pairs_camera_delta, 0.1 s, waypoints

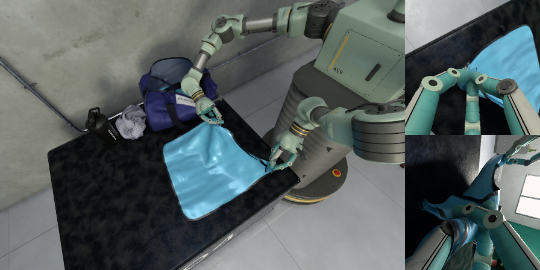R 71 -31 853, 53 84 -7, -24 7 -97, 29, tips 0 16 137, 0 -21 136, 30 4 127. L 270 113 736, -36 80 48, -73 8 -68, 0, tips 0 5 147, 11 -6 147, -6 -3 147. Camera 834, -9 -54 -83

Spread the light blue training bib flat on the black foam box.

R: position x=+13 y=-3 z=+12 rotation rx=+0.3 ry=-1.6 rz=-1.5 grip=+17 thumb thumb_x=+0 thumb_y=+10 thumb_z=-10 index index_x=-30 index_y=+4 index_z=-22 middle middle_x=-1 middle_y=-20 middle_z=-8 | L: position x=+23 y=+3 z=+28 rotation rx=+0.1 ry=-1.0 rz=+2.4 grip=+20 thumb thumb_x=+0 thumb_y=-21 thumb_z=-13 index index_x=-26 index_y=+14 index_z=-18 middle middle_x=+25 middle_y=+14 middle_z=-21
